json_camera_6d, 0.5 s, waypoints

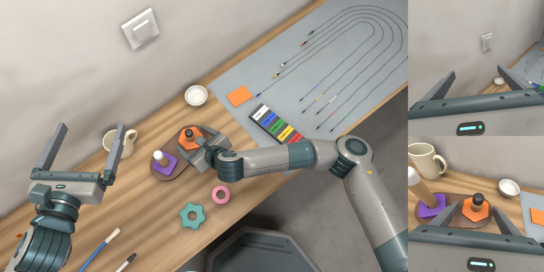R -41 10 981, -43 -28 86, 74 -65 16, 101. L -252 -13 634, 7 -80 60, 99 1 -11, 128. Camera 961, -9 -34 -94
{"right": {"position": [-0.041, 0.010, 0.981], "rotation": [-0.513, -0.708, -0.486, 0.744, -0.649, 0.160], "gripper": 0.101}, "left": {"position": [-0.252, -0.013, 0.634], "rotation": [-0.078, -0.600, -0.796, 0.994, 0.013, -0.107], "gripper": 0.128}}

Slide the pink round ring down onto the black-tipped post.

{"right": {"position": [0.051, 0.171, 0.907], "rotation": [-0.517, -0.711, -0.476, 0.743, -0.650, 0.163], "gripper": 0.101}, "left": {"position": [-0.251, -0.013, 0.634], "rotation": [-0.078, -0.599, -0.797, 0.994, 0.013, -0.106], "gripper": 0.128}}
